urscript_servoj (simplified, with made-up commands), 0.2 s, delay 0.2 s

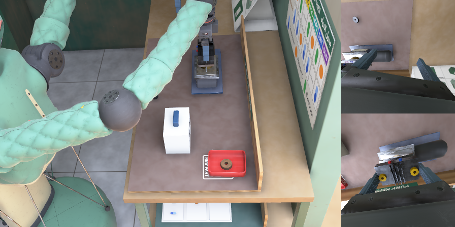R joints 109 -15 -86 65 -73 96 -114, 674 424 179, 0 0 -100, -27 96 0, 100. L joints 16 113 -1 111 117 -96 19, 533 619 237, 0 0 -100, 0 100 0, 110. Torso joints 474. Camera 1005 -724 1125, -27 62 -73, 95 31 -9
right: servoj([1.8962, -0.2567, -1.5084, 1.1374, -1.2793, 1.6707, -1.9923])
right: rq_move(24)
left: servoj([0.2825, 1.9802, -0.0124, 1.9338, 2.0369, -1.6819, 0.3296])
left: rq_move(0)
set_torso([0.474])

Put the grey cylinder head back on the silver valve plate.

right: servoj([1.8813, -0.2541, -1.5186, 1.1498, -1.2890, 1.6570, -1.9869])
right: rq_move(47)
